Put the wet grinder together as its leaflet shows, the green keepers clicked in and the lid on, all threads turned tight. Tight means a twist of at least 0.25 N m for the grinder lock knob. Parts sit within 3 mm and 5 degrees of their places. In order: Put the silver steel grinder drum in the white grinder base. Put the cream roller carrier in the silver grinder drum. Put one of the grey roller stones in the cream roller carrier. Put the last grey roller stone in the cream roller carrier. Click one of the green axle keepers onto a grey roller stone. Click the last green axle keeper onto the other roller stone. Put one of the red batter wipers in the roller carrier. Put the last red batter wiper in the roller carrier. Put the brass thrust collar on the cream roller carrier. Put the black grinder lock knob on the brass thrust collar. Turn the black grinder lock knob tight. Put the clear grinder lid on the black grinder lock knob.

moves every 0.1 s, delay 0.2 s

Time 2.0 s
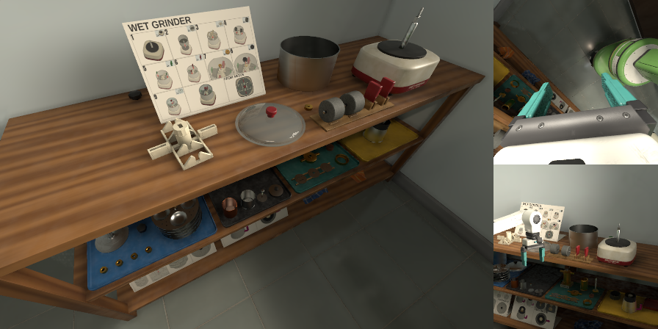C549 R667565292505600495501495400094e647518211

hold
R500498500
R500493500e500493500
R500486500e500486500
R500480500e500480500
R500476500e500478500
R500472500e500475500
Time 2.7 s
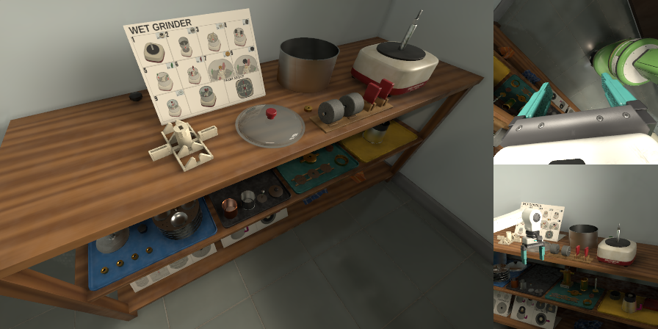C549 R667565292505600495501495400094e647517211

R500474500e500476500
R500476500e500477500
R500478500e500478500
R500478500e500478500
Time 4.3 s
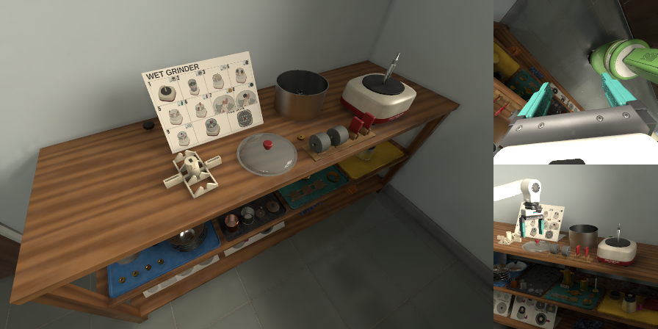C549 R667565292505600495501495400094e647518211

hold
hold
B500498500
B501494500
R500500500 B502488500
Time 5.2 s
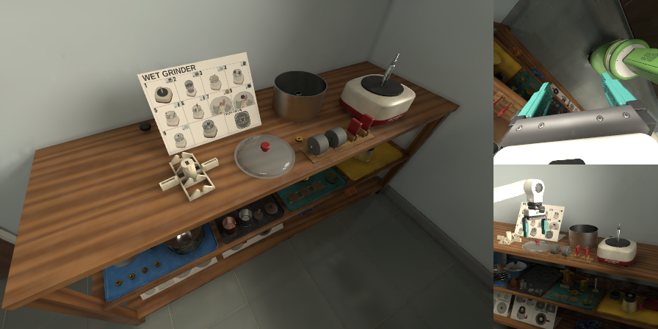C549 R667565292505600495501495400094e648518212

B505460500
B506455500
B506451500
B506449500
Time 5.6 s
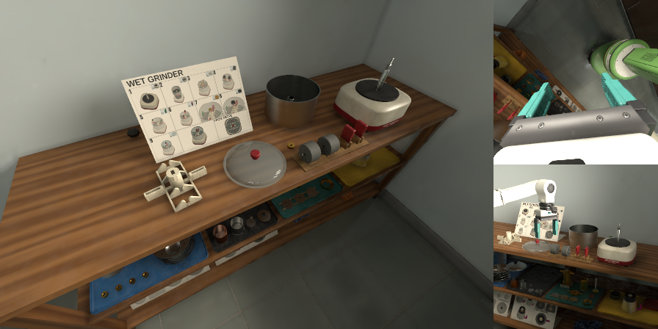C549 R667564292505600495501495400094e649518213

B507446500
B508444501
B508443501
B507443500
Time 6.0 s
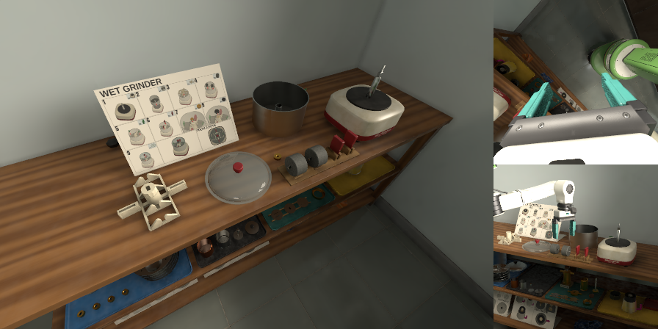C549 R667564292505600495501495400094e649518214

B507443500
B507444500
B507446500
B507448500
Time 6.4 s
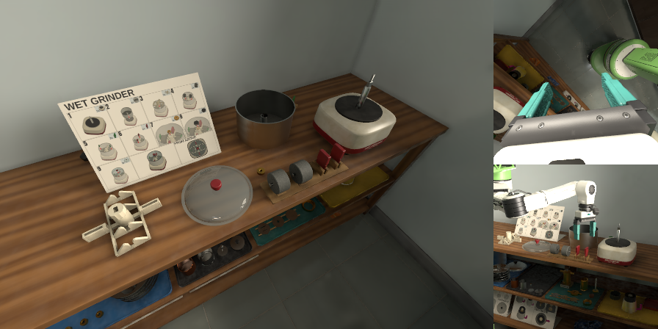C549 R667565292505600495501495400094e649518213

B507451500
B506455500
B505459500
B505464500
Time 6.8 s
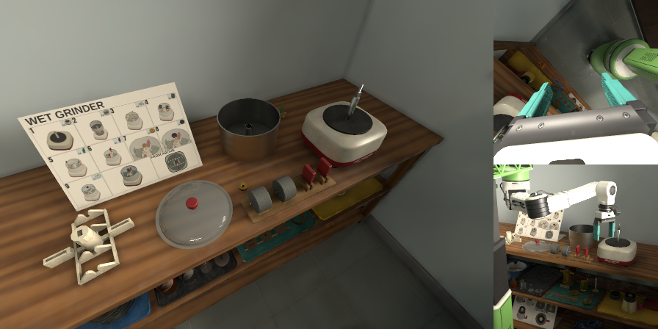C549 R667565292505600495501495400094e648518213

B504469500
B503474500
B502480500
B502487500
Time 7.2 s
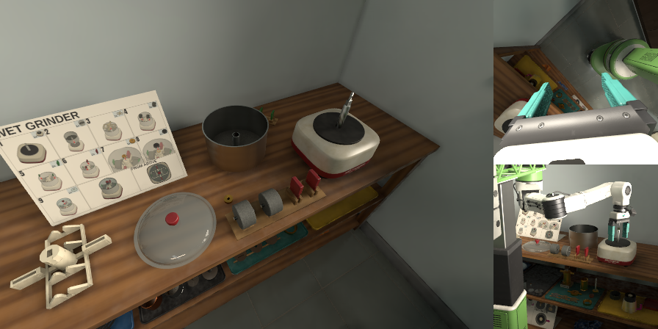C549 R667565292505600495501495400094e648518212

B501493500
hold
hold
hold
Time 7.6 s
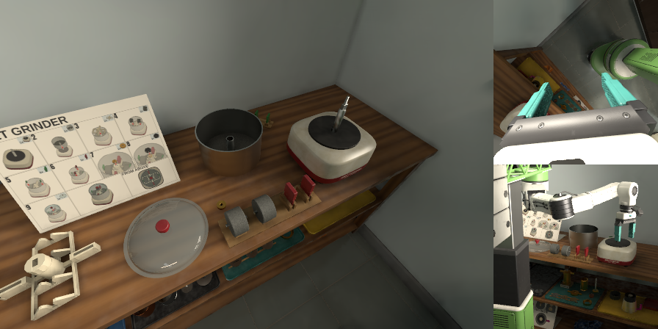C549 R667565292505600495501495400094e647518211

hold
hold
hold
R500500501
R499500506500498500500
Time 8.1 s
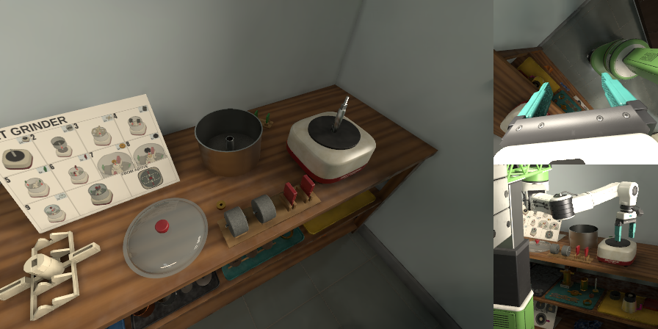C549 R667565292505600495501495400094e647518211

R496501514501495499500
R493503524502492498500
R489504534503488497500
R485504545503484496500
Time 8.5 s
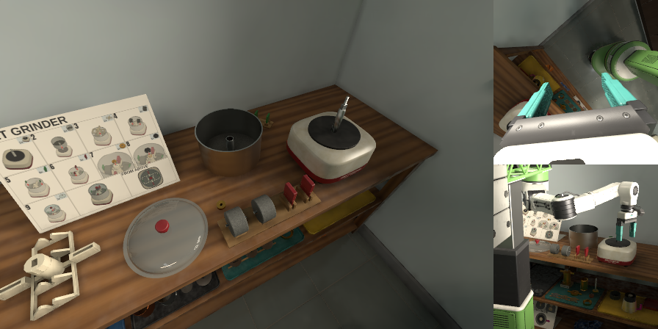C549 R665565297507600497508496400094e648519215

R479505553504482496500
R473505560505479495500e505515544
R466505564505477495500e502516550
R458506568506475494500e499515554
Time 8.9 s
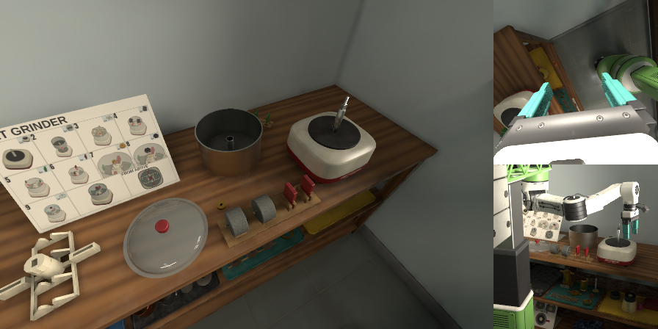C549 R657568319513599504533500406094e650524231

R451506569506474494500
R443503568507473494500
R437505565507473495500e487519556
R432504560507473495500e483521555
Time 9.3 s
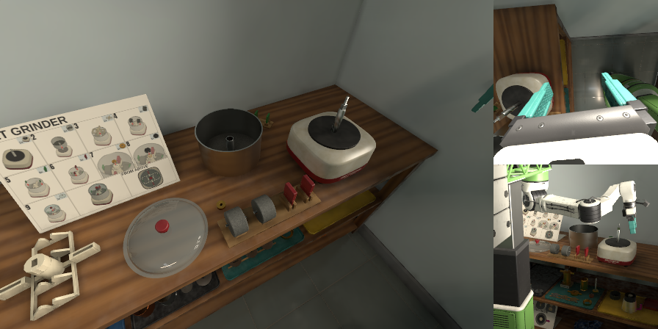C549 R637570347517597518565503424094e648528255

R430504554508474495500e480518552
R429503547508475495500e478514548
R431502539507477495500e477513543
R435501532506479496500e478512536
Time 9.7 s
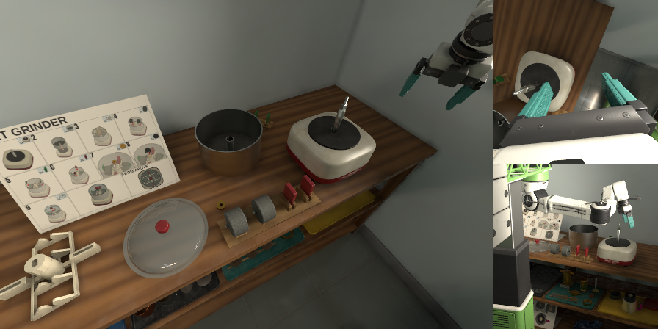C549 R608571370514593533589503454094e640535277

R442501525506482497500e478511532
R451501519505485498500e481510525
R461500513504488498500e485509518
R473499508503492499500
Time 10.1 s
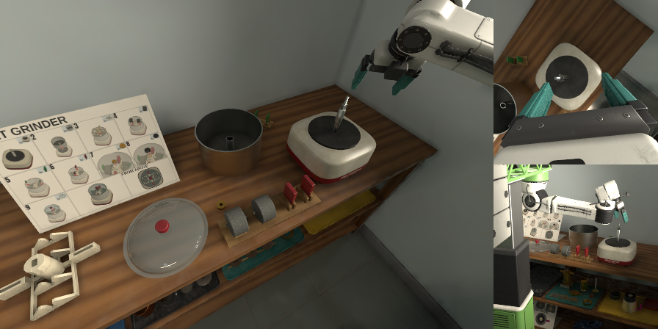C549 R583572381508590543598501480094e631540291

R484500504502496500500
R494500501501498500500
hold
hold
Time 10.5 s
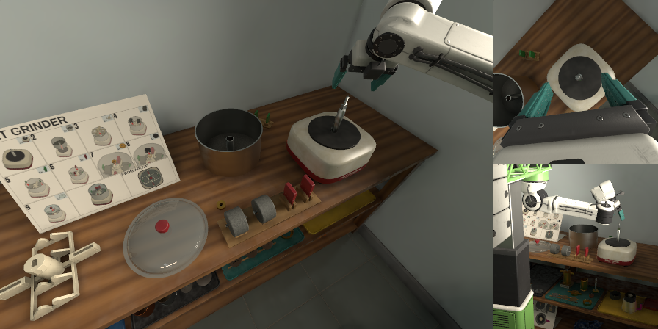C549 R575572383506588547599500488094e628541294

hold
hold
hold
R500500500
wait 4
R493500501
R485502501500499500500
R472505503500498500500
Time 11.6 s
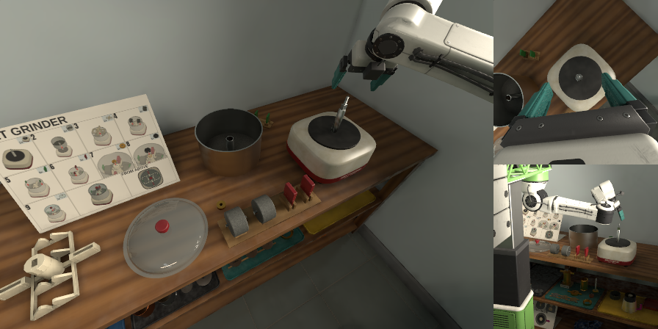C549 R575572383505588547599500488094e627541295

R461507504500498500500
R453511505500497500500
R450514505500497500500
R450517505500497500500
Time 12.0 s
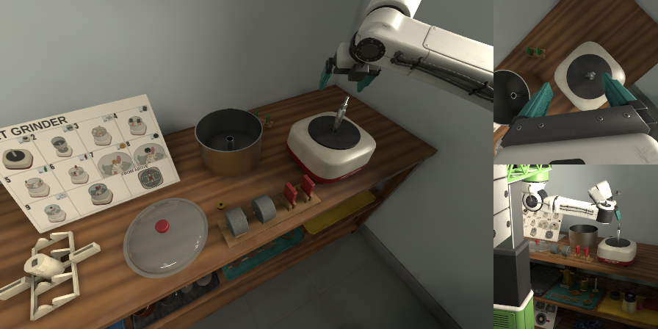C549 R562574385504588547600500491094e620543302

R450520505500497500500
R451521505500496500500
R451520505500496500466
R451519504500496500500
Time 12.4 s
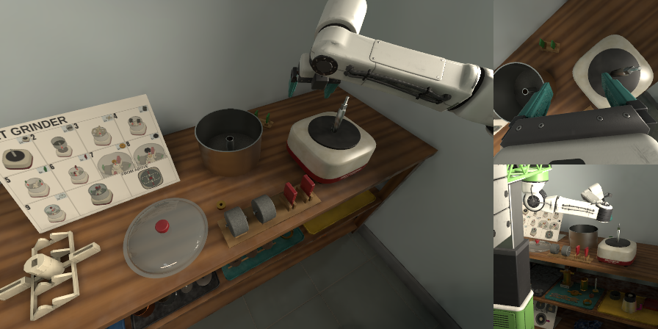C549 R541582387502588547600500495094e607546312

R450520504500497500500
R451520505501497500500e463505516
R451520505501497500500
R451519505500497501500
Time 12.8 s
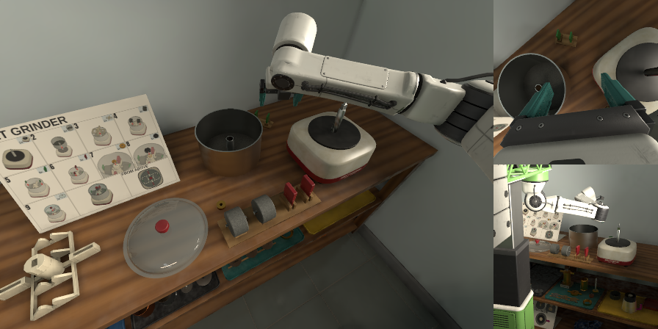C549 R520591389500589546600500500083e591549319

R451520505500496500500
R453519505500496500500
R455518504501497500500
R464514503501498501500
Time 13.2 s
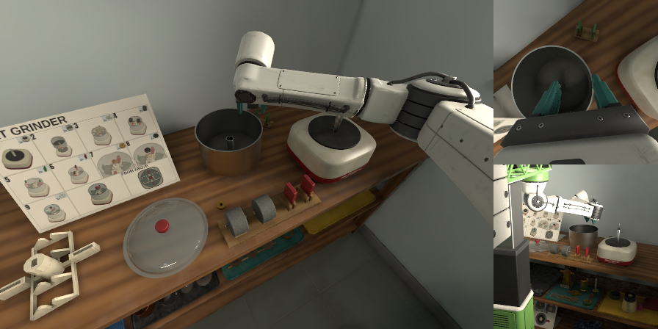C549 R500599391498589546600499505060e574552324

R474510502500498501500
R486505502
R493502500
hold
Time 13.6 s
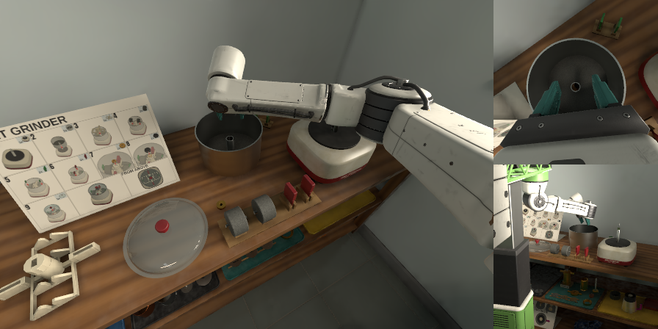C549 R486605392496589546600500508060e563553324

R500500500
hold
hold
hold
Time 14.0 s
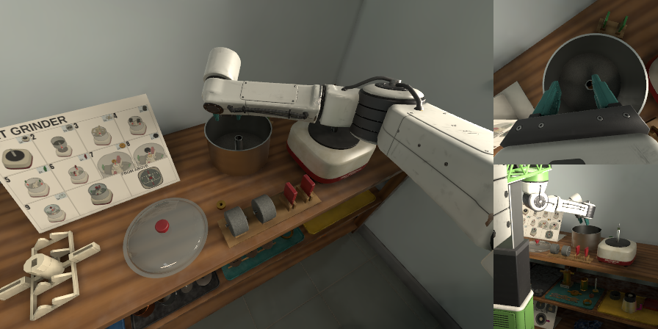C549 R485605393496589546600500508060e562553324

R501504500
R503510500
R506519500
R508525501501500499500
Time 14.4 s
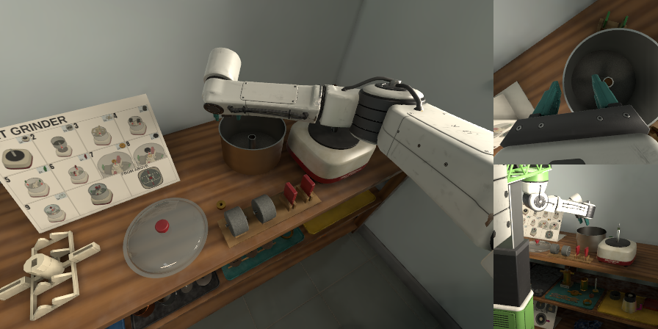C549 R485606393496589546600500508060e563555324

R509530502
R509532501e503513495
R510543501
R499501501500500499500
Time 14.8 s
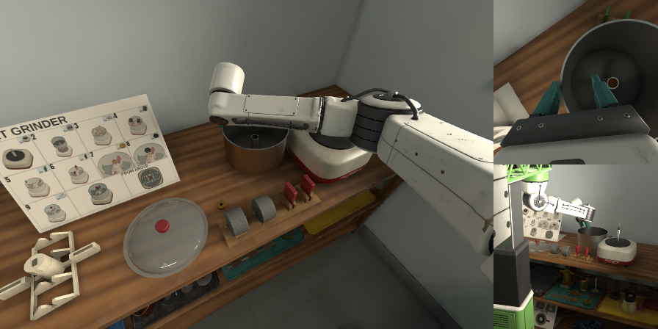C549 R487613394494587548600502509061e565559323

R499501501500500498500
hold
R500501502
hold
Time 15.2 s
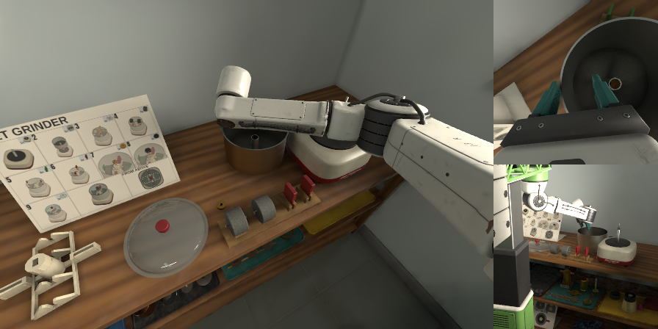C549 R487613393489587549599507510060e567559322

R501501500500500498460
R501499500500500499460
R501496500500500499460
R504491500
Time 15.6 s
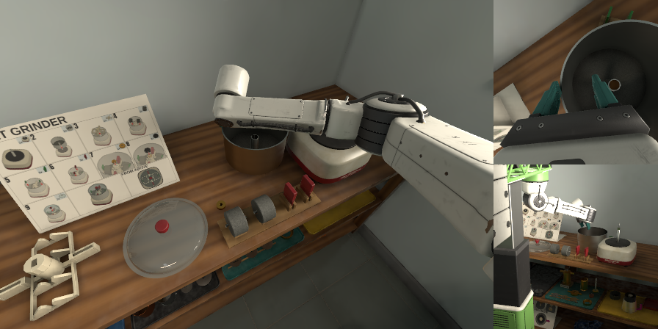C549 R487613394491587549599504510060e566559322

R508488501499500499460
R519492502499501498460
R529498503499501497463
R533502503499500497500
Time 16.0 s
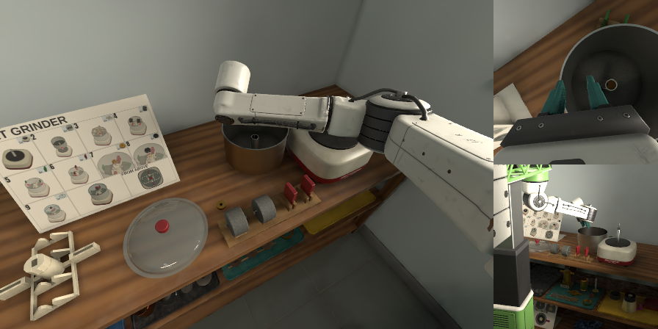C549 R490610394493587548600503510033e569557323

R531503503499500498500
R526503502499500498500
R520503501
R514502501499500499500
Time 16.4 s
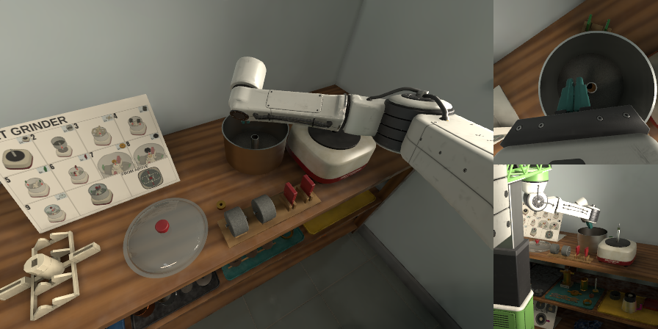C549 R503611395496588547600499509000e578557321

R509501501
hold
hold
R501500500
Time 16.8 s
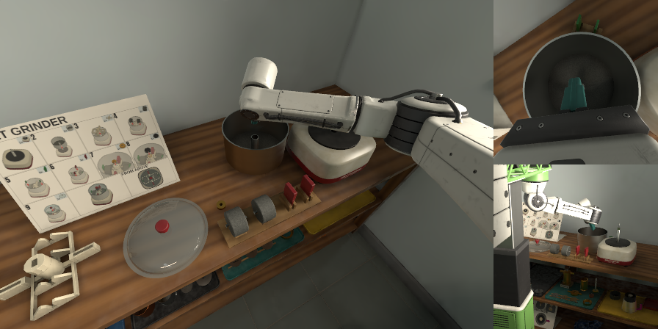C549 R508611396497588547600498509000e580557320

hold
hold
hold
hold
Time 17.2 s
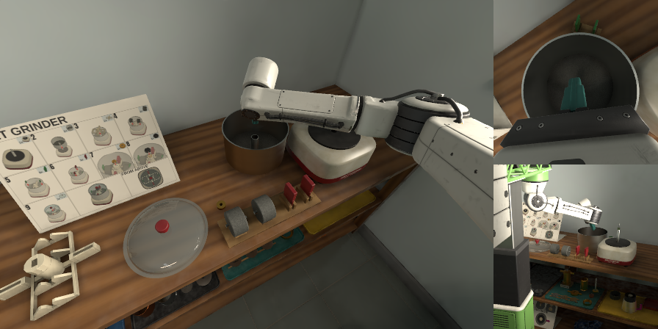C549 R508611396497588546600498509000e580557320

hold
hold
R499499499
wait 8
R500505499
R500511499
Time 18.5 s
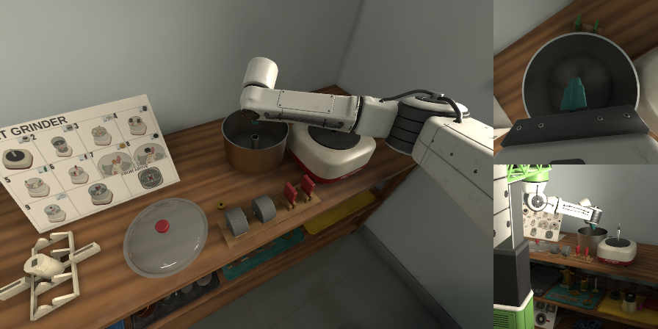C549 R508611396497588547600498509000e580557320

R500520499
R501526499501500501500
R501530498
R501529499e498512495
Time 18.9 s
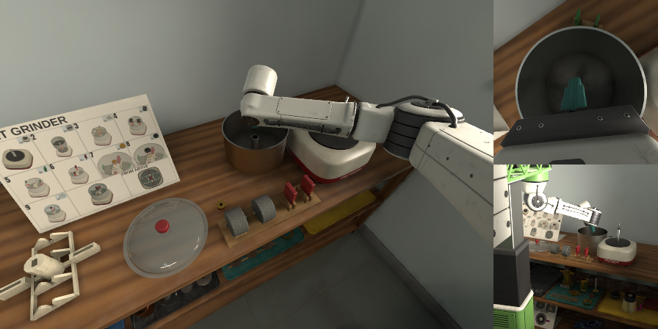C549 R508619395497588547600499509000e580562319

R500526499500500501500
R500521500
R500522500
R500525500
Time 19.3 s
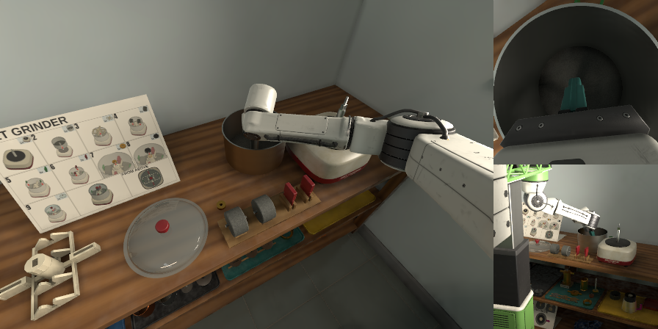C549 R508627395495588548600500509000e579566318

hold
R500501501500500500510
R500501501499500500505
hold
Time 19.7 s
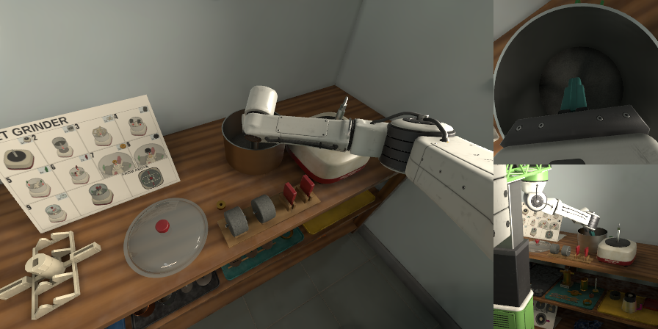C549 R508626395495587549600501509000e580566317

hold
hold
R499501501
R499501500
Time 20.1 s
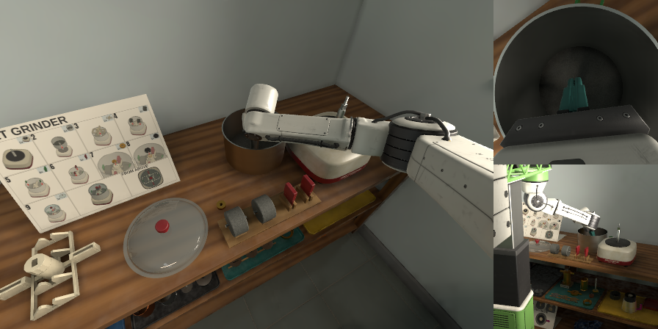C549 R508626395495587548600500509000e580565317

R500500499
hold
R500498500
R500495500
R500492500499500499500
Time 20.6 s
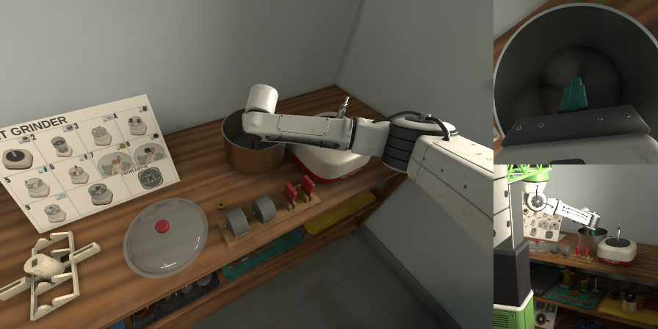C549 R508626395495587548600501509000e580565317

R500492500
R499493500499500500500
R500495500499500500540
R501497501500500500540
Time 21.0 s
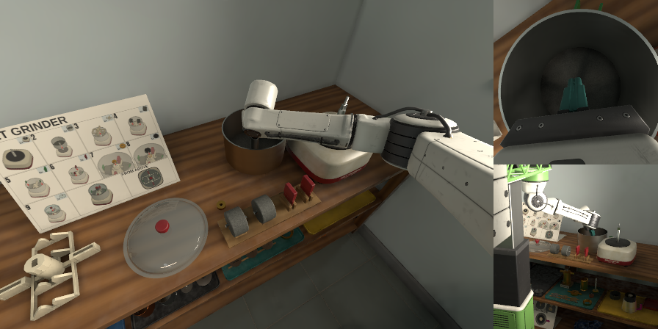C549 R508623395496588547600500509000e580564318

R500499500500500500540
R500500500500500500540
R500500500500500500540
R501500500500500500540
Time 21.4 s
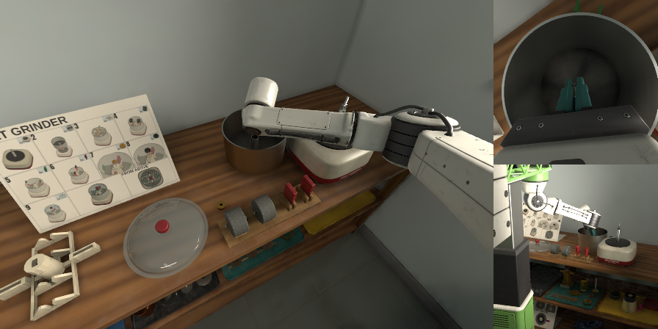C549 R508622395496588547600500509017e580563318

R500500499500500500534
hold
R500500500
hold
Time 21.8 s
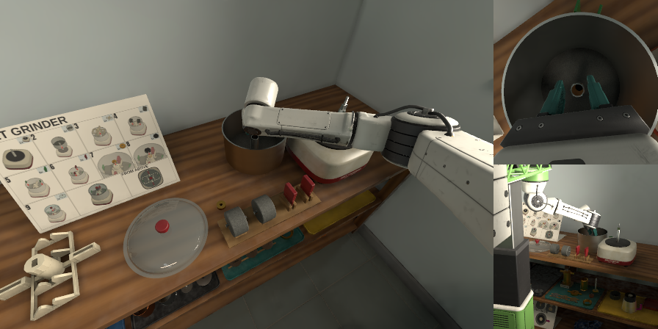C549 R508623395496588547600500509052e580563318

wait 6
R501499500
hold
hold
hold
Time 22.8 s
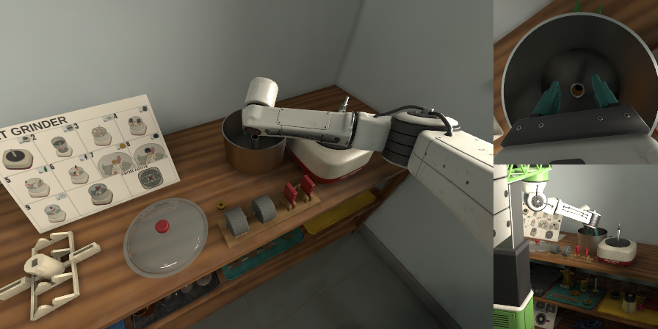C549 R508622395496588547600500509060e580563318

R500503500
R500506500
R500512500
R500516500
R500518500
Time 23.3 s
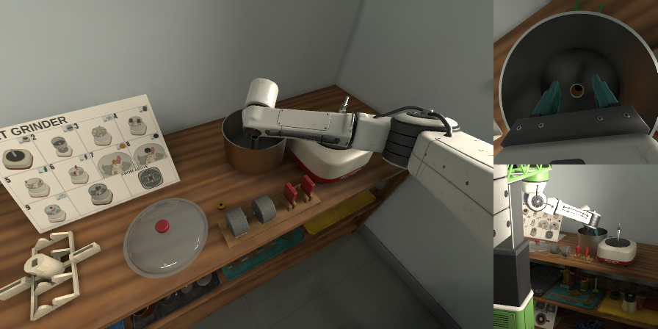C549 R508624395496588547600500509060e580565318

R500517500
R500512500
R500507500
R500503499
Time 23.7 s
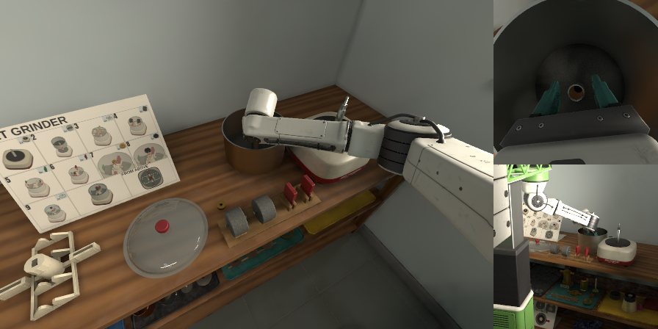C549 R508632395496588547600500509060e578568316

hold
hold
R500500500500500500460
R500500500500500500460
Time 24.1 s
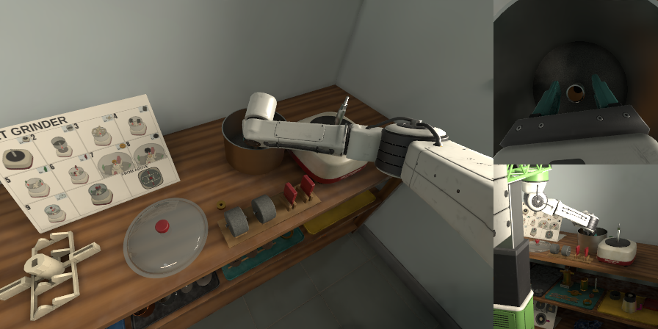C549 R508633395496588547600500509060e578568316

R500500500500500500460
hold
R500499500500500500460
R500499500500500500460
R500499500500500500464
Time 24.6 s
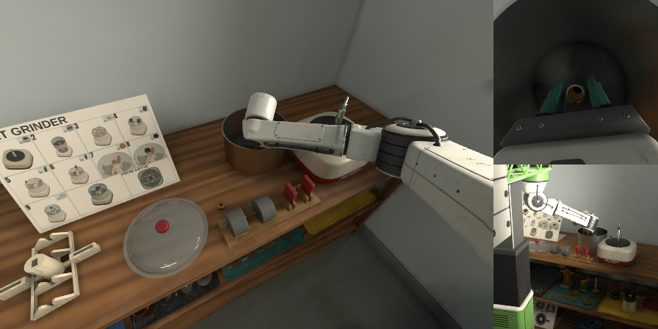C549 R508633395496588547600500509036e578568316

hold
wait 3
R501495500
R501488500
R501474500
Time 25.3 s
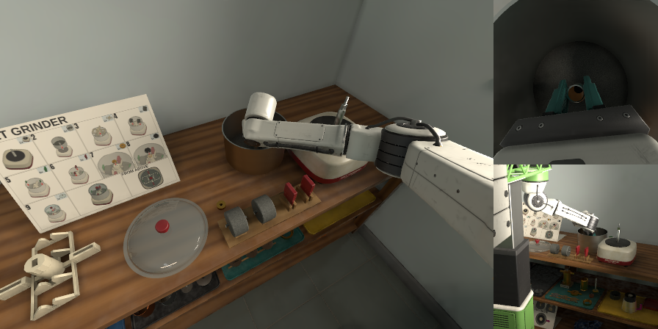C549 R508633395496588547600500509031e578568316

R500458501501501500500
R500447501501502501500
R500439500501502501500e508472509
R501437500501502501500e508470509
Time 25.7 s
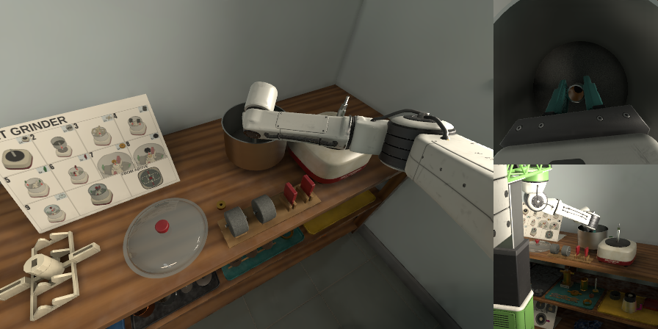C549 R509622395497589546600500507031e580563318

R503439500502502500500e507471508
R510446500501503500500e510475505
R517448499502503501500e516476502
R525451499502503501500e523478498
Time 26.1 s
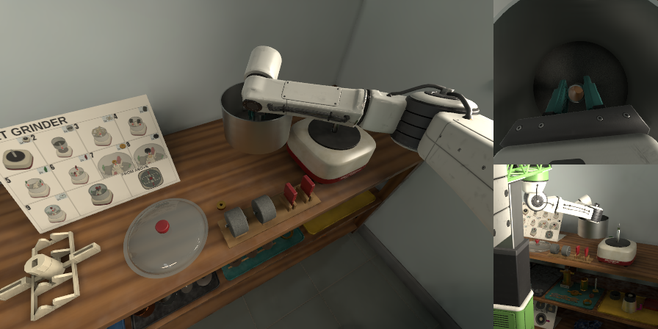C549 R511601394499589546600500504031e583553321

R530453498502502500500e525479496
R534455498501503500500e525479495
R535454498501503500500e526478493
R535454498501503500500e525478492
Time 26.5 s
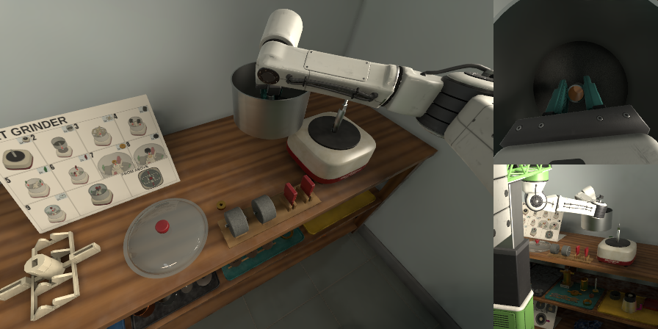C549 R522584394500589546600500500031e593545319

R534454498502503500500e524479491
R535457498502503500500e522480491
R537460497502503500500e523482489
R540467497501503500500e525486486
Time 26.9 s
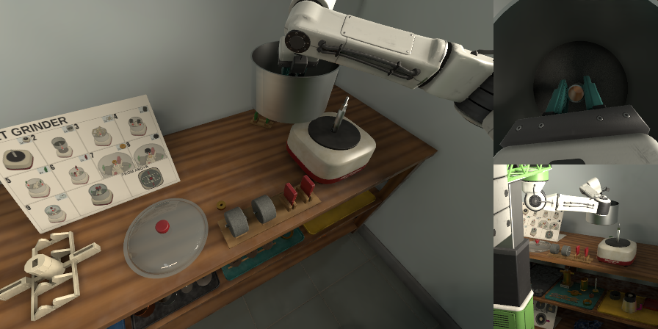C549 R537570393502589546600500496031e602538316

R544476497501503500500e527490483
R547485497501503500500e529496479
R549490496501503500500e529499477
R548495495500503500500e527501477
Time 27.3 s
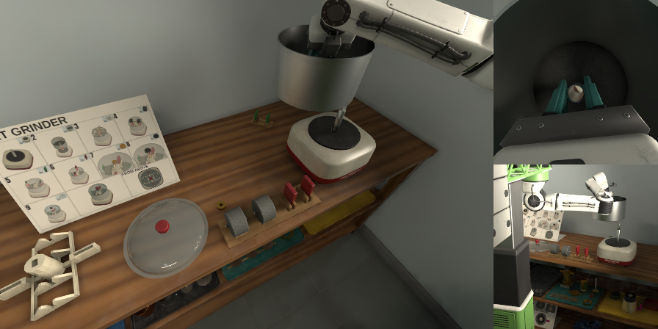C549 R555562392504588547600500492031e613535309

R546497495500503500500e524502478
R538497496501503500500e518501483
R527498497e513500487
R514498497500501500500e506500494
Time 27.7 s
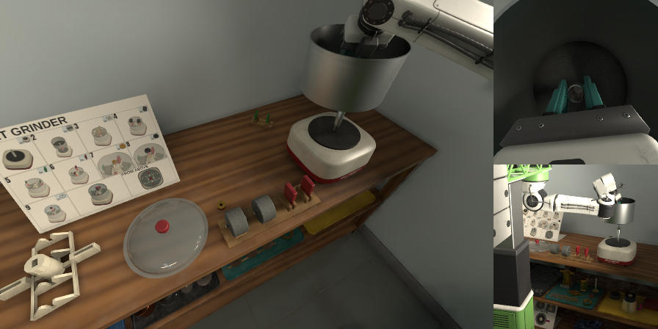C549 R573562391505588547599500488031e623536300

R506496498e502499498
R502494498e501498499
Re501498499
hold
